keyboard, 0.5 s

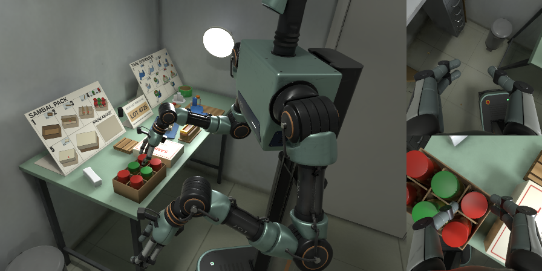R -213 756 993, -43 90 -7, -18 -1 98, 58, tips 0 -38 145, 12 36 147, -12 38 146. L -125 659 473, -58 82 -2, -2 0 100, 50, tips 0 34 145, 12 -32 146, -12 -33 147. Base. Camera 847, 3 54 84, 100 -6 0

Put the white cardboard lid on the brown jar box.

R> d3 r38 w10 e2 middle 0 -4 0 L> x1
